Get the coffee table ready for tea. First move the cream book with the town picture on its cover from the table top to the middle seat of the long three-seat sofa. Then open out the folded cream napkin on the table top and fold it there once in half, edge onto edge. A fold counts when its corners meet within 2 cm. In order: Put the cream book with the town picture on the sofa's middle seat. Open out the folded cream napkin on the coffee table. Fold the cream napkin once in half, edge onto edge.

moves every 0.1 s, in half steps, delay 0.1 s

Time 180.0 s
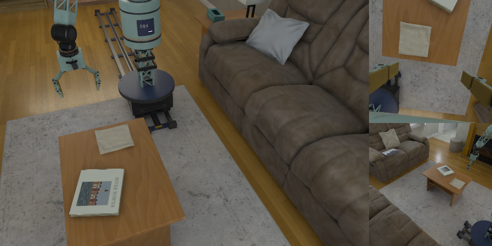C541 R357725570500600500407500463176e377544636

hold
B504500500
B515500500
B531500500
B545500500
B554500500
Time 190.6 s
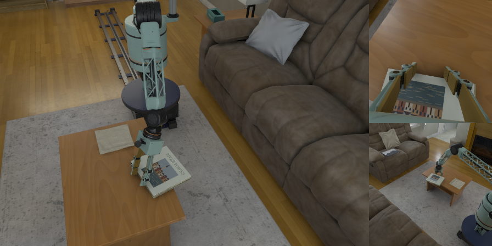C541 R441791482471589466441511580085e455622581

hold
hold
hold
R501492501503498503500
R504478504504496510500
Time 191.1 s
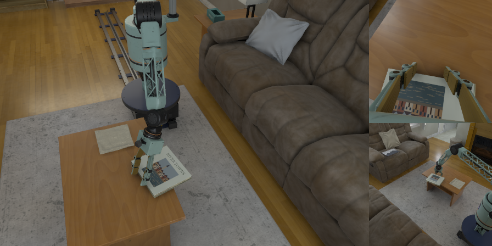C541 R442791482471590467441511580085e456622581

R510454507508490520500
R517434509512486527500
R526428517514484533500
R540436526516486535500
R541454527514486536500
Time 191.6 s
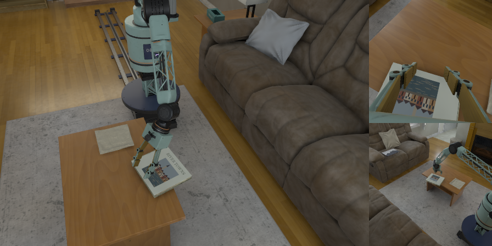C541 R447778486458586470432492573085e464616584

R539470524515486537500
R540488526515484537500
R546494529514484539500
R552498533513484537500
R562504538513486537500
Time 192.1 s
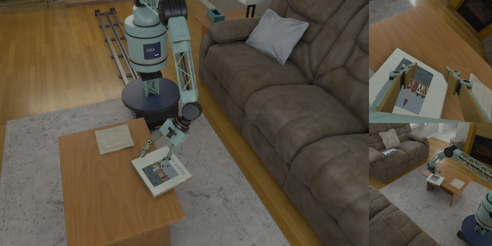C541 R458772493438574473429463560085e483620588

R569504543513486537500
R570508544514484536500
R568506544514484536500
R568506544514484536500
R568508544513484537500
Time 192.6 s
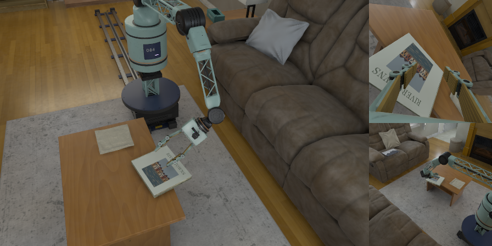C541 R475773504423556471437436544085e504634595

R569506545513484537500
R569506545513484535500
R569506543513484535500
R562510538514484536500
R554516535513484537500
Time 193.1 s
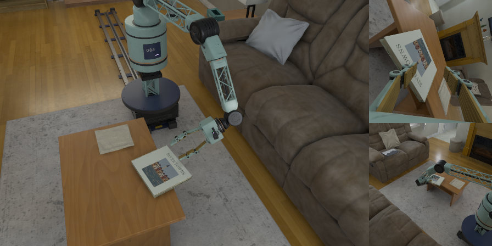C541 R493775515414536464454415526085e523650605

R546524529511484536500
R540538526511484536500
R528556518513482535500
R515570511514482536500
R500574500511482536500
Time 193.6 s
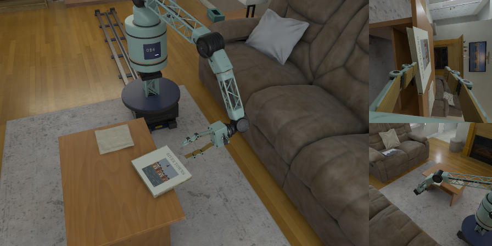C541 R504784521412515455478403510085e533674614

R489572494511482533500
R475556485507484526500
R461542476505488517500
R448526467502492509500
R442514461
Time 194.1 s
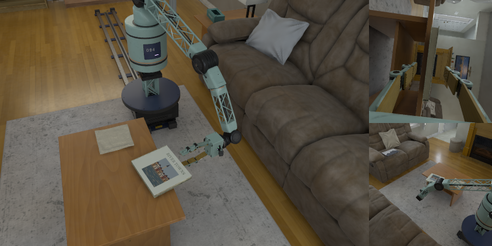C541 R498798518415500447500400500085e528703619

R438506459
R441504462
R448500467
R461500476
R479500486
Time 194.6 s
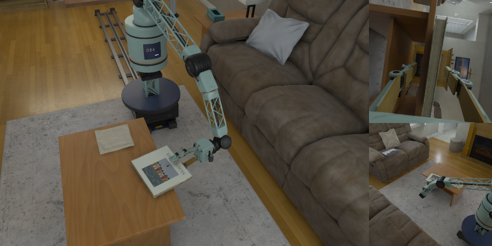C541 R484799509416500446500400500085e518704612

R495500494
hold
hold
R499500501500500500460
R500500500500500500460
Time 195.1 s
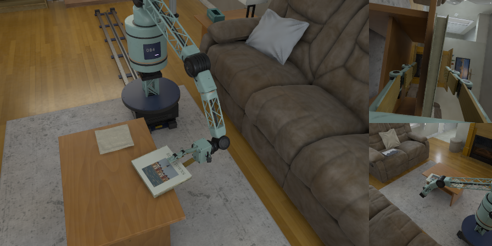C541 R482799507416500446500400500085e516703611

R500500500500500500460
hold
R500500500500500500460
R500500500500500500460
R500500500500500500460
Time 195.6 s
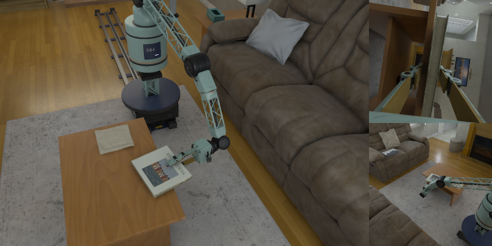C541 R482799507416500446500400500040e516703611

R500500500500500500467
hold
hold
hold
hold
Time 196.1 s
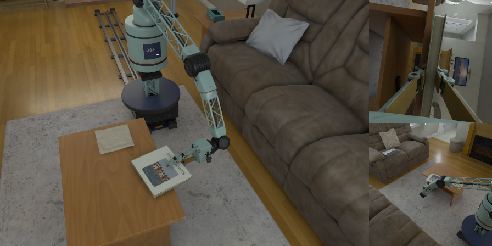C541 R482798507416499446501400501023e516703611

R503492503501496499500
R507476505501492499500
R515452508501490499500
R525432510500492500500
R546428515497494503500
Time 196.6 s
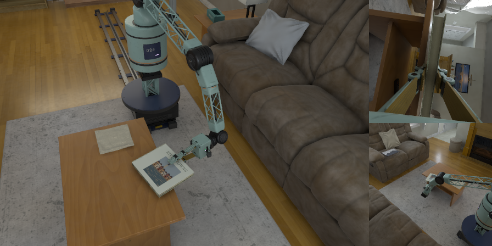C541 R484794509422502438498400499023e519691608

R564436520496490504500
R564452520495490507500
R545466513495494507500
R521484505
R507490502
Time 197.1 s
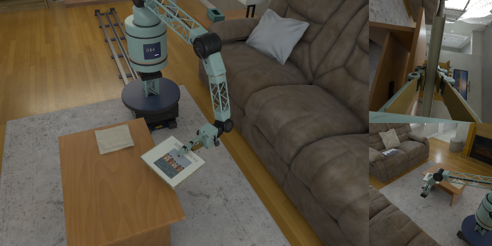C541 R497782513427502432499400498023e528673611

hold
R501494499496498504500
R503494500496498504500
R515492505496496504500
R534488510496488504500
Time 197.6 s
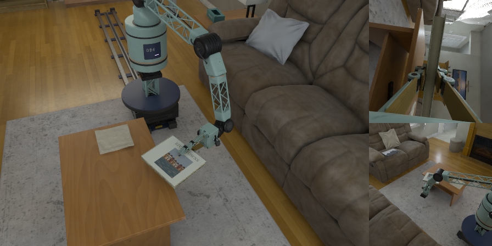C541 R497782513428501431499400499023e529674611

R562482517496478504500
R584476526497472506500
R598472530497472506500
R601472530497472503500
R602472528496468501500
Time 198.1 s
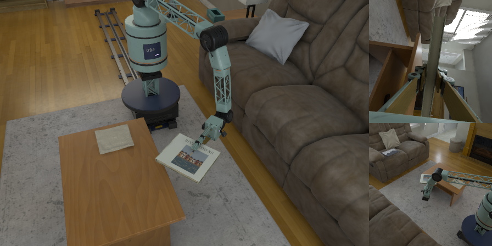C541 R517778519448500415500400499023e537666616

R602474531496466504500
R602474531496466504500
R602476531494468503500
R602476534496466501500
R601478533494466503500
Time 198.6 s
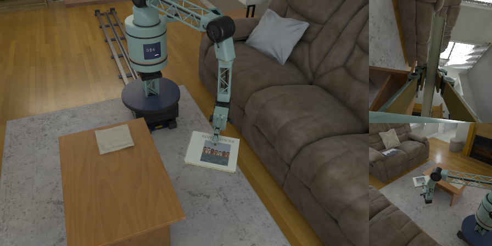C541 R543773528480501402500400499023e546656624

R600478535494466503500
R599480534494466500500
R599480537494466500500
R599480537494466500500
R600482538494466500500
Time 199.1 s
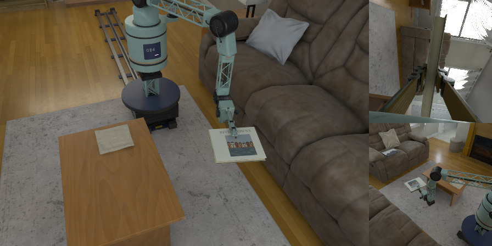C541 R569769538514502401501400498023e550650628

R599482540494464500500
R597484541494464500500
R595484541494464500500
R590486539494464500500
R586486538496462498500
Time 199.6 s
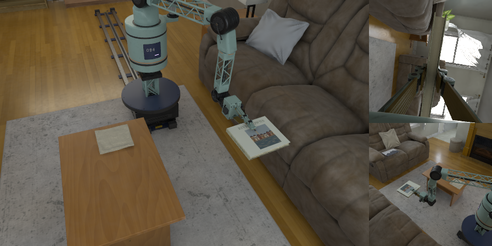C541 R594766549547503412503400498023e551646628

R583488535496462498500
R582488536496464498500
R582490539496464498500
R583488540494464497500
R582490539496464498500
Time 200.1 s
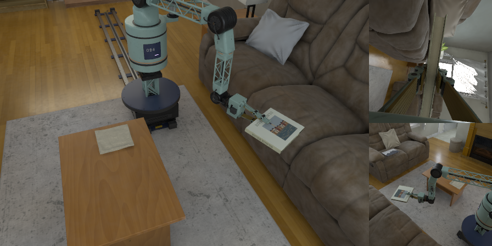C541 R616765560575504434505400498023e546644624

R582492539497464497500
R579492542497464497500
R579492542497464497500
R580492543497466497500
R580494543497466497500
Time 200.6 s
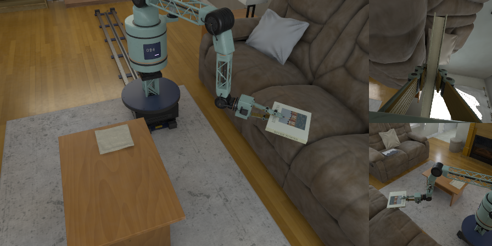C541 R637765572593506464506400499023e543644621

R580496546496466496500
R579496544497466494500
R580496546499466496500
R580494546499466496500
R579496547499468496500
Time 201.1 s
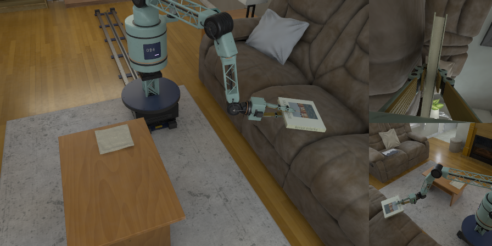C541 R658766585600508499508400501023e542649620

R579496547499470493500
R579496547499472493500
R576496544499472493500
R558494534499482493500
R539492519500492492500
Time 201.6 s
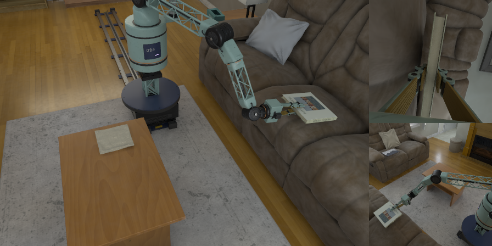C541 R677767599594511533510401504023e545665623

R521490508502500490500
hold
hold
hold
R500492497502500493500
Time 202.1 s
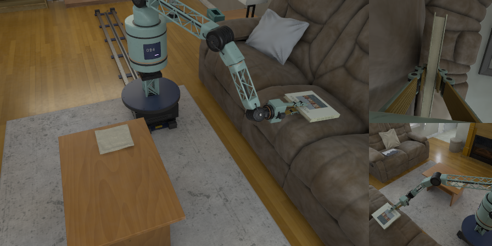C541 R680767600593509535508400504023e546670626

R500494500503498492500
R499500501
R498510507
R497518511502502496500
R494530514501502499500
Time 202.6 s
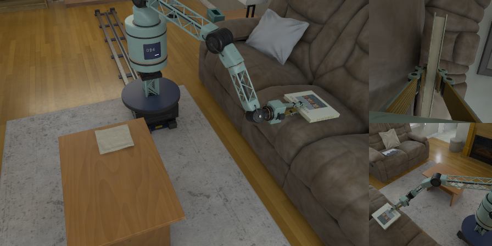C541 R680769601593507535507400503023e546673626

R495532510500500500500
R498528504
R500516500500498497500
hold
hold
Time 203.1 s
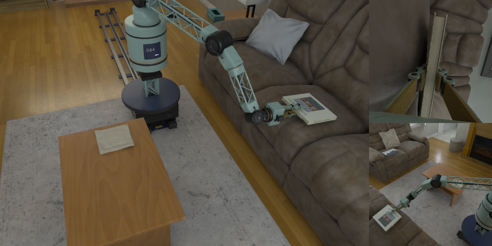C541 R679774603593509536509400503023e546677627

R500508500500500500515
R500504500
R500500500
R496500498
R487504495
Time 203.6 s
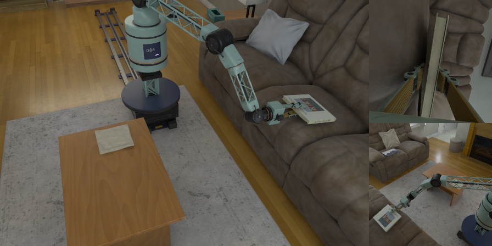C541 R679773603593511536510401504037e546675627

R475504490
R460508486
R447510481
R441510478
R440510476
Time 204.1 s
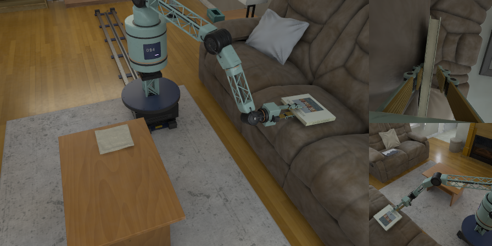C541 R672774600593509535509400503039e544673624

R437506476
R437502476
R436482475
R439470478
R451468482
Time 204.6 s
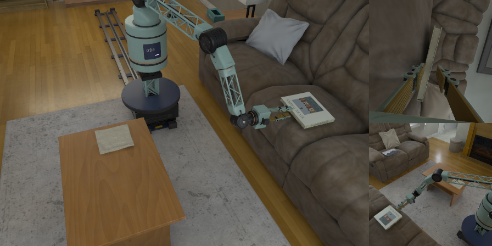C541 R656773594593509534508400503038e536668616

R471478489
R486490497
hold
hold
R500500500
